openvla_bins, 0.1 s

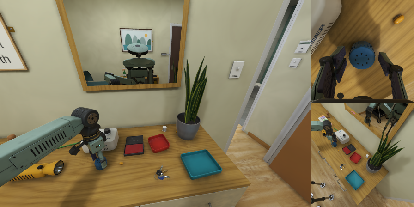R -268 273 503, 0 91 42, 76 27 -58, 65. Base. Camera 504, 0 -90 -43

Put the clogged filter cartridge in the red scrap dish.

128 113 125 128 125 126 113 128 128 128
